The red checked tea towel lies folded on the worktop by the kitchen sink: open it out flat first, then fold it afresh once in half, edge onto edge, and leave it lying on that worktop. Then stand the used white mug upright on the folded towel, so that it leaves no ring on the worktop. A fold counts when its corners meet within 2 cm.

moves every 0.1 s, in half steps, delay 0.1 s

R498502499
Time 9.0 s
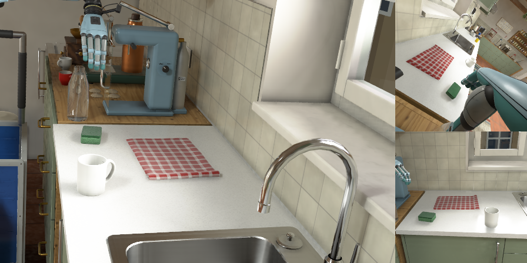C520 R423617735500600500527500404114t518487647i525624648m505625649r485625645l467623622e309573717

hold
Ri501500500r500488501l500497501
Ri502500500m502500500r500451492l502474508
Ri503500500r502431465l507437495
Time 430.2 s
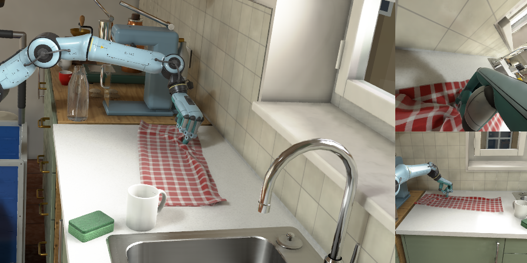C520 R508670697485598488575504434000t525552596i521557648m507552588r488548579l474546571e379607714

R498512499
hold
hold
Ri499501500
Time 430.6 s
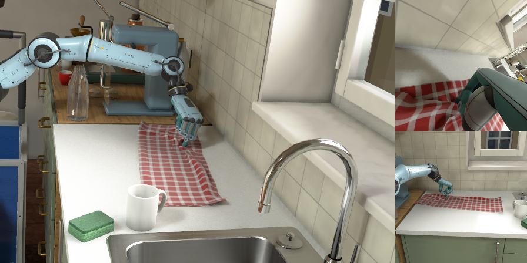C520 R508672697485598488575503434000t525552596i521556648m507552588r488548579l474546571e379607714

hold
hold
hold
R502502501501494496500i499500500
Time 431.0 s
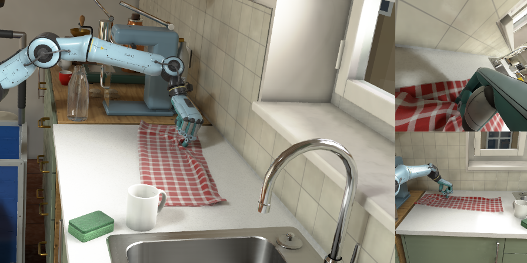C520 R508672697485598488575504434000t525552596i520557648m507552588r488548579l474546571e379607714

R509500503503488492500i500499500
R515500505503482491500
R517500506502478488500i500501500
R518500504502476488500
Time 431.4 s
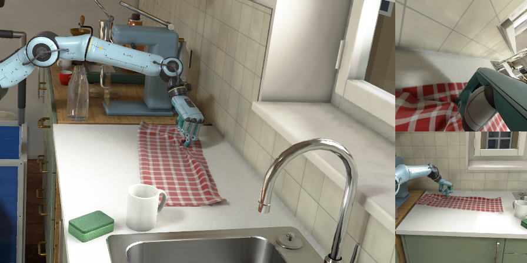C520 R510672698489599488579502439000t525552596i521556648m507552588r488548579l474546571e378606714

R518500504503476486500
R518502504505476487500
R516502504505478487500i499502501
R512498502503484491500
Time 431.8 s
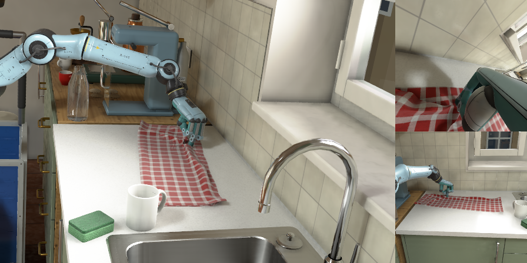C520 R513672698497599489587497451000t525552596i521554647m507552588r488548579l474546571e375604713

R506498502502490494500
R502484501i500501500
R499466497
R500450489
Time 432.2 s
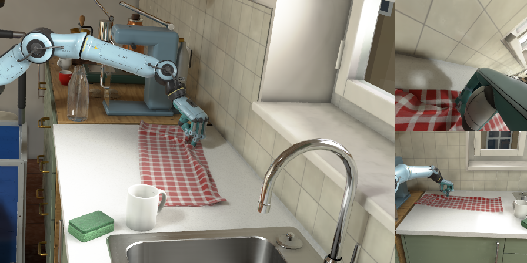C520 R515670699501599490590495456000t525552596i521556648m507552588r488548579l474546571e374603711

R505442481i500499500
R509444469
R513450464i500501500
R508466471
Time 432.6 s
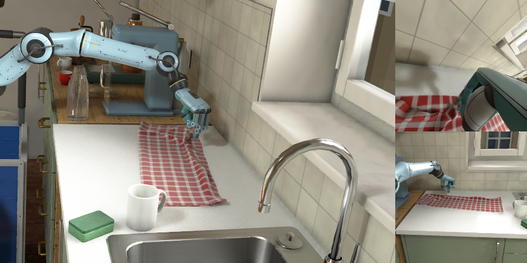C520 R516662696501599490590495456000t525552596i521556648m507552588r488548579l474546571e374603710

hold
Ri500502501
hold
hold
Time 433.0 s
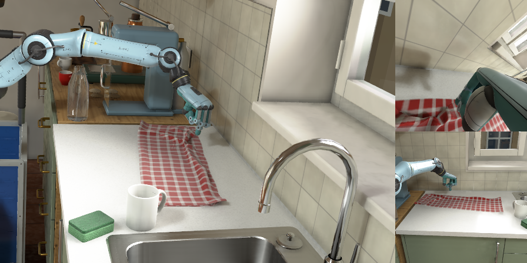C520 R518659693501599490590495456000t525552596i521555648m507552588r488548579l474546571e376604709

Rt500501502i499504501m500500501
Rt499498521i499521505m500501514
Rt496479545i500543505m499516540
Rt494451548i503551502m499543554
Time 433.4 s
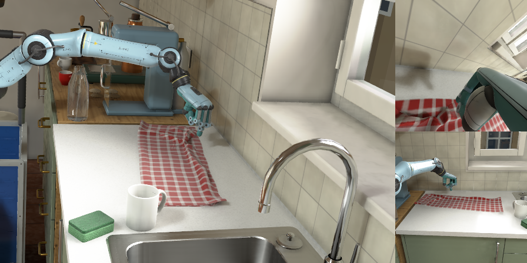C520 R518659693501599490590495456000t524549621i520577653m506554608r488548579l474546571e376604709

Rt494441527i506541497m501566541l501501500
Rt497459506i504524497m501548517
Rt499481498i505516496m501529502
Rt500493498m501512500
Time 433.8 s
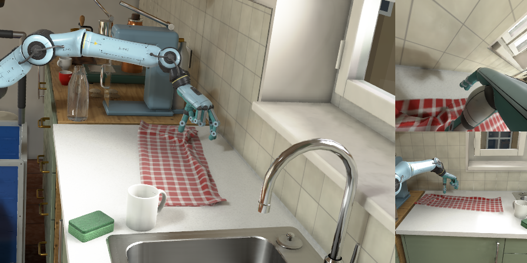C520 R518659693501599490590495456111t518490648i526619650m507618649r488548579l474547571e376604709

hold
hold
R489488472501504498500t500504501i500494501m500495500
R479474441504506495500t500506501i500493501m500495500
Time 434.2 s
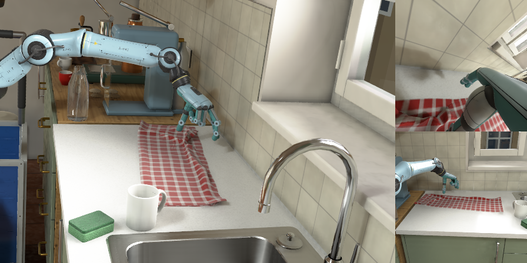C520 R517659692501599490589495456114t518489647i528622649m508623649r488548579l475547571e375604709

R466456407505510493500m500496500
R458448387507510492500t500503501i500501500m500499500
R454444375508512490500t500510502i500497501m500496500r500501498l500500498
R452448370508512490500t500501500i500499500m500498500r500500499l501500500
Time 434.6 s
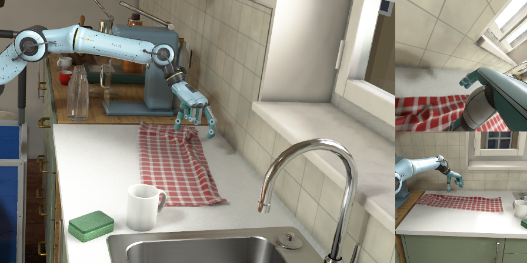C520 R512651676504600493587493451104t518496649i528618650m508619649r488548578l474547571e369599702

R450458367505512493500t500503500i500498500m500498500l501500500
R451468365500510494500t500509501i500495501m500495500r500500497l500500497
R450478363t500497499i500501499m500500499r500500501l500500501
R448486362497506497500m500502500l500500501
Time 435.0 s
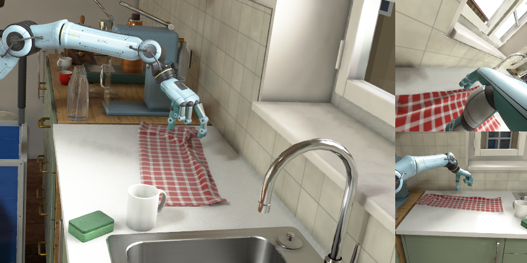C520 R506646658508600495583491446094t518503650i528613650m508614649r488548576l475547569e364596696

R448488362497506497500i500504499m500503500
R448490362497508497500
R450492363497508497500
R450492363497508497500
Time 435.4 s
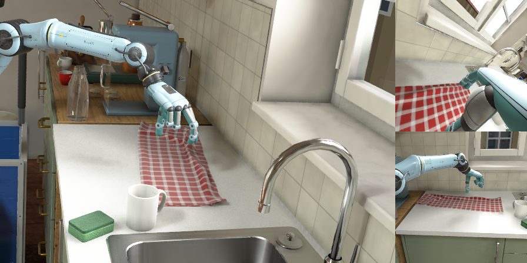C520 R497643632509599493581488443105t518495648i528617649m508617649r488548579l475547571e358594686

R448492362497506497500
R448492362497506497500
R449492360497506497500
R451492361497506497500
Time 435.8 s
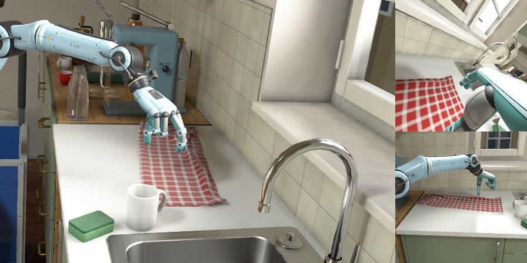C520 R490642613511599492579487440105t518495648i528617649m508617649r488548579l475547571e356594680

R455494360497506497500
R459496360496506494500
R470498359494504494500
R480502356493502491500
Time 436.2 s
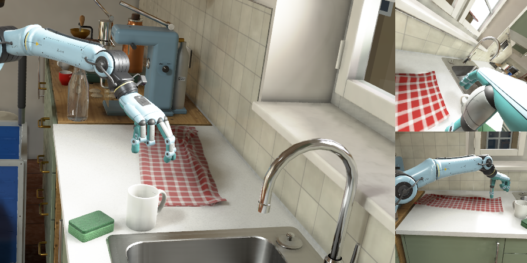C520 R483641587513599490577483438105t518495648i528617649m508617649r488548579l475547571e356598668

R488506357491502490500
R491508361491502490500
R492508380491500490500
R494506406
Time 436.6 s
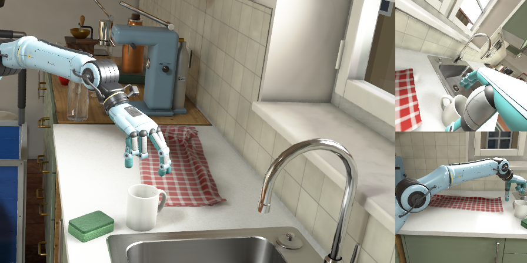C520 R482641567517598486575478438105t518495648i528617649m508617649r488548579l475547571e358604659

R495504443496500494500
hold
hold
hold
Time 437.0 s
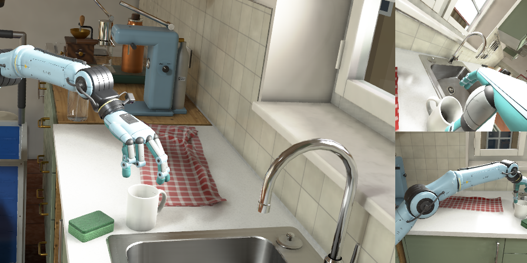C520 R482641557520597484575474439105t518495648i528617649m508617649r488548579l475547571e360610651

hold
hold
hold
hold
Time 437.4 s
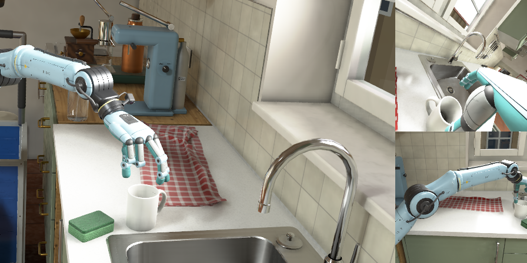C520 R482642557520597484575474439105t518495648i528617649m508617649r488548579l475547571e360610652

hold
hold
R500526500504500506500
R501548498507500509500
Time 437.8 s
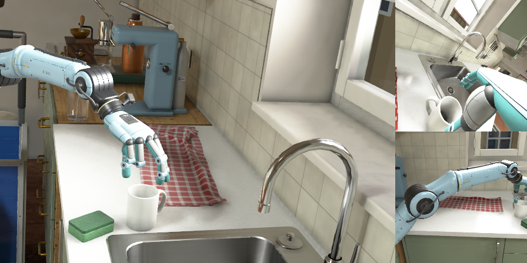C520 R482642557520597484575474439105t518495648i528617649m508617649r488548579l475547571e360610652

R503572497509500512500
R501578496507500509500
R499572497506500506500
R498568499506500506500
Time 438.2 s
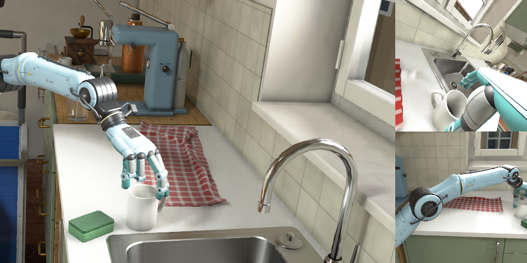C520 R482652557514598488576481438105t518495648i528617649m508617649r488548579l475547571e363614650

R498542499
R497522501
hold
hold
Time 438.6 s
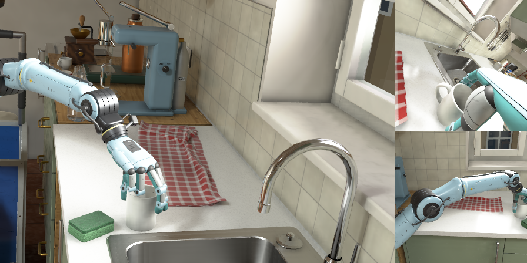C520 R482659557512599490576484437105t518495648i528617649m508617649r488548579l475547571e364616649

hold
Rt500502500i500498500m500498500
Rt500505500i500495500m500495500
Rt500508500i500492500m500492500
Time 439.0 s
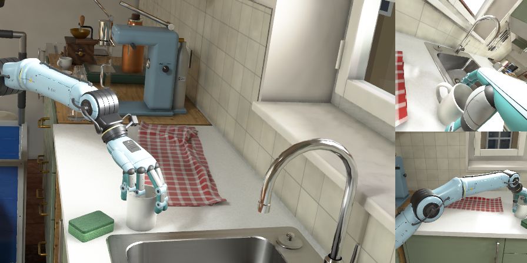C520 R482659557512599490576484437100t518497648i528614649m508615649r488548579l475547571e364616649

Rt500510500i500491500m500490500
Rt500511500i500490500m500489500
Rt500511500i500490500m500489500
Rt500510500i500490500m500490500
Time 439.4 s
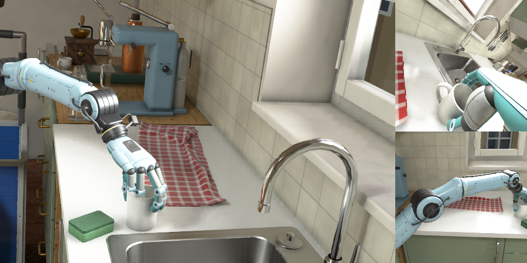C520 R482659557512599490576484437075t518509648i528602649m508602649r488548579l475547571e364616649

Rt500505500i500499500m500499500r500500499
Rt501515499i499496500m500495499r500500497l500500497
Rt501526498i499491500m500490498r500500496l501500497
Ri499489500m500489498r500500496l501501497
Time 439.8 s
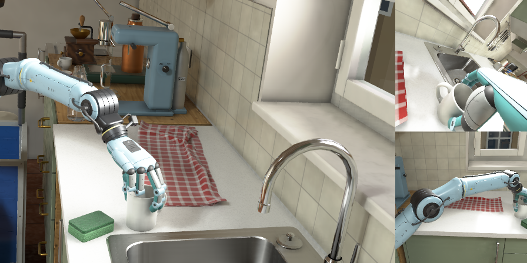C520 R482659557512599490576484437072t518511648i528601649m508601649r489548576l475547568e364616649

Rt501528496i499485499m500484497r500500497l501501497
Rr500500497l501501497
Rr500500497l500500497
Rr500501497l500500497
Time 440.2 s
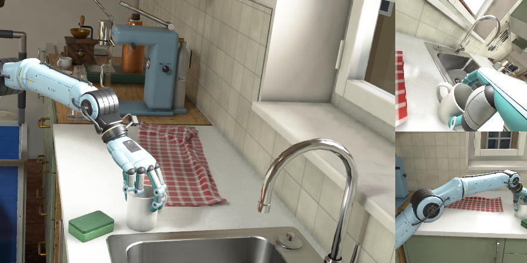C520 R482659557512599490576484437071t518512648i528600649m508601649r489548572l475548565e364616649

Rr500501497
Rr499501497l500501498
hold
Rt502528496r499501498l500501498
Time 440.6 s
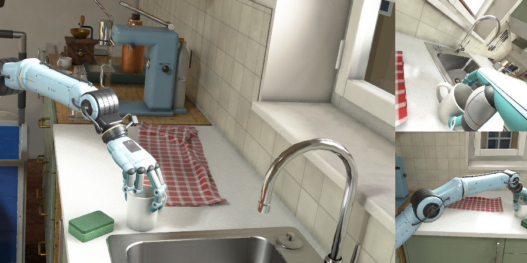C520 R482659557512599490576484437071t518512648i528600649m508601649r488549568l474549562e364616649

hold
hold
R498478506r500502499l500501500
R499454515
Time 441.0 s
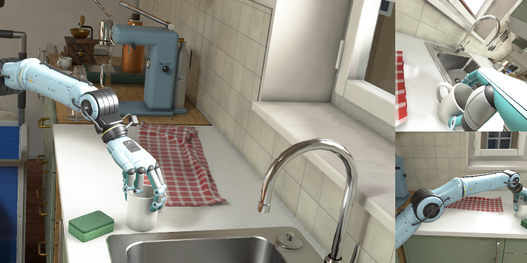C520 R482659557512599490576485437071t518512648i528600649m508601649r488550567l474549561e364616649

R506434530500498500500
R514428550498496499500
R528446576500492500500
R539464599500488500500
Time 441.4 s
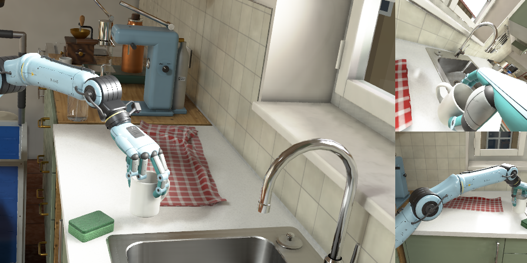C520 R484650562512599490577484438071t518512648i528600649m508601649r488551567l474550561e364615650

R544476614500486500500
R547486621500484500500
R549488624501484498500
R549488624501484498500
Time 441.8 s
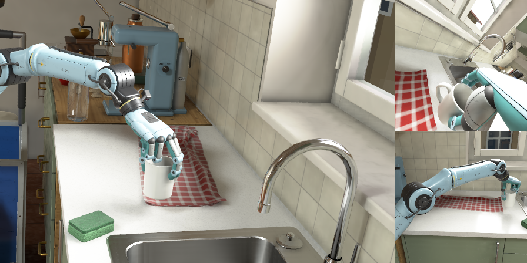C520 R492646580512599490582484444071t518512648i528600649m508601649r488551567l474550561e365610658

R549490624501484498500
R549494624502484501500
R547500623502484501500
R546502625502484501500
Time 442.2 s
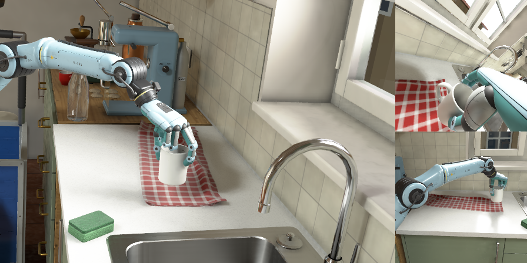C520 R500645600513599492586484452071t518512648i528600649m508601649r488551567l474550561e366606667

R544508625501484498500
R546508625501482498500
R544506625501482498500
R546508625500482500500
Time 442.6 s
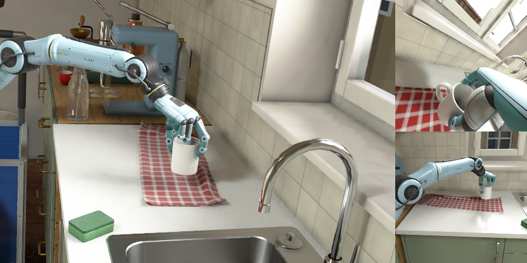C520 R509646623514599493591484461071t518512648i528600649m508601649r488551567l474550561e369604677

R544510625502484501500
R544508625502484501500
R544508625503484499500
R544508625501484498500
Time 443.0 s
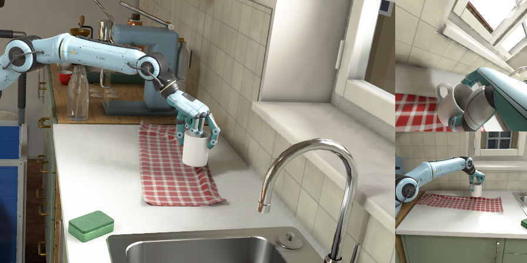C520 R516648641514599495594485468071t518512648i528600649m508601649r488551567l474550561e371605682

R544510620501484498500
R540512612500486500500
R531520590500488500500
R524528568
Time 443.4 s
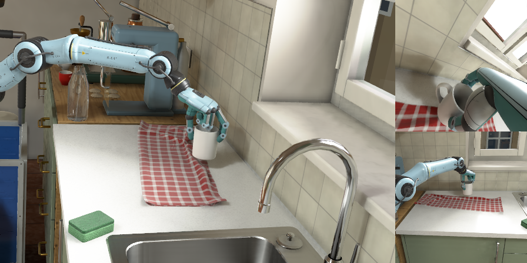C520 R524649660515599496596485476071t518512648i528600649m508601649r488551567l474550561e375607689

R515540546
R510546531503498499500
R504542518
R500530511
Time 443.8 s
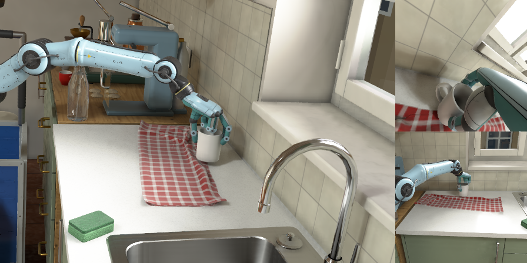C520 R527657669515599496597485479071t518512648i528600649m508601649r488551567l474550561e378608693

R499516504
R497508501
hold
hold
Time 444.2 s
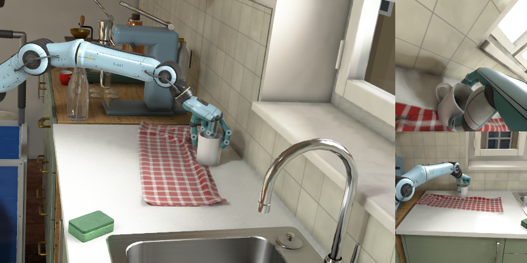C520 R527659669515599497596484479071t518512648i528600649m508601649r488551567l474550561e378608693

hold
Rt501514499i499493500m500492499
Rt500499500i500499500m500499500
Ri500501500m500501500
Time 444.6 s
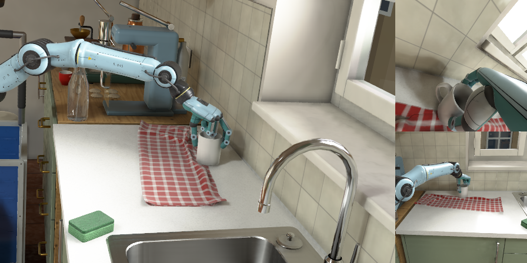C520 R527659669515599497597484479072t518511648i528601649m508601649r488551567l474550561e378609693

hold
Rt500501500i500501500m500501500
Rt500499500i500501500m500501500
Rt500495500i500505500m500505500r500500501
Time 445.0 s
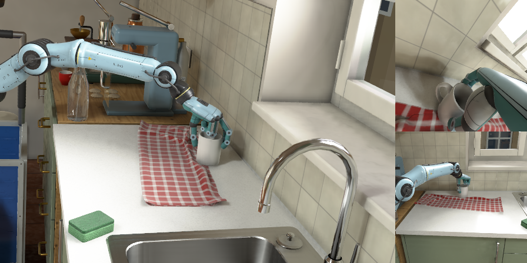C520 R527659669515599497597484479076t518509648i529603649m508603649r488551567l474550561e378609693

Rt500491500i500509500m500509500r500498505l500500503
Rt500490500i499513499m500510500r500499504l501498506
Rt500491500i499514499m500509500r500498508l501497507
Ri500505500m500504500
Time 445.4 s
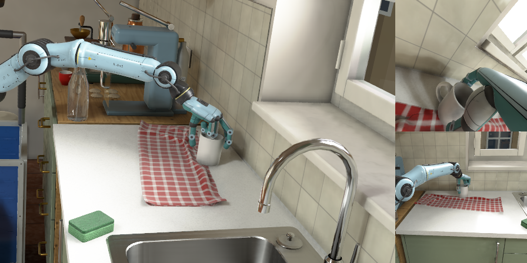C520 R527659669515599497597484479101t518498648i528618649m508615649r488549573l474548566e378608693

Ri500498500r500499505l500500502
Rl500500502
Ri500498500r500500502
hold
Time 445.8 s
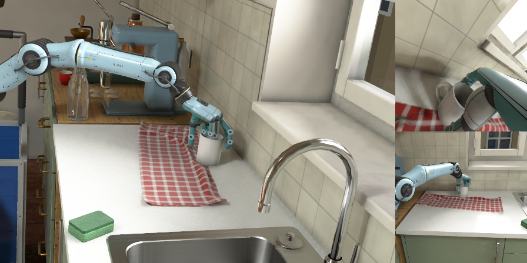C520 R527659669515599497596484479103t518496648i528616649m508616649r488548577l474547569e378608693

Rl501499501
hold
hold
hold
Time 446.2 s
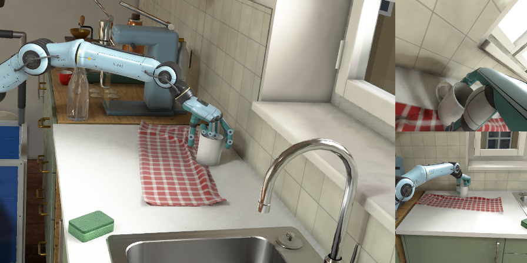C520 R527659669515599497596484479103t518496648i528616649m508616649r488548578l475546571e378608693

hold
hold
R496500499
hold
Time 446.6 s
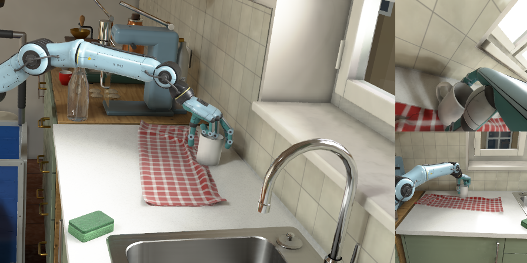C520 R527659669515599497596484479103t518496648i528616649m508616649r488548578l475546571e378608693

hold
R496480499499500497500
R496458501498500495500
R493434502498500489500
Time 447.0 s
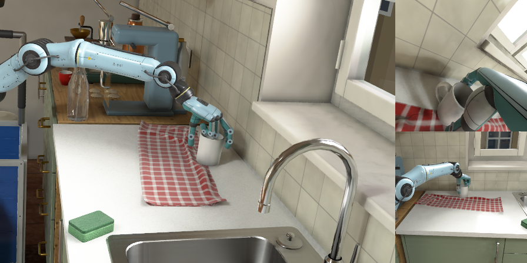C520 R527658669516599497596484479103t518496648i528616649m508616649r488548578l475546571e378608693

R487426506497500486500
R478432524498496489500
R472444547498490493500
R464468581499480502500
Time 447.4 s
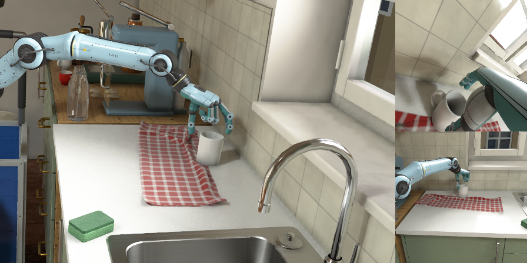C520 R525645672522597495595477481103t518496648i528616649m508616649r488548578l475546571e372603695

R460490605502474513500
R460510622504468518500
R464526627507466522500
R470536630508464518500
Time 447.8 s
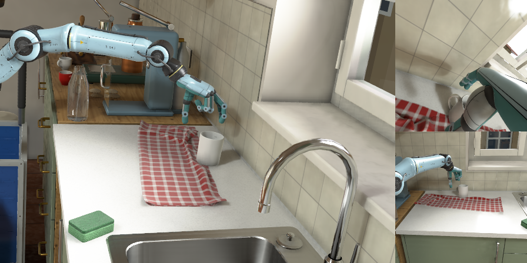C520 R520645688517599498598483494103t518496648i528616649m508616649r488548578l475546571e369600699

R474544629511462517500
R477550628512462515500
R478552624512464515500
R483546606510468512500
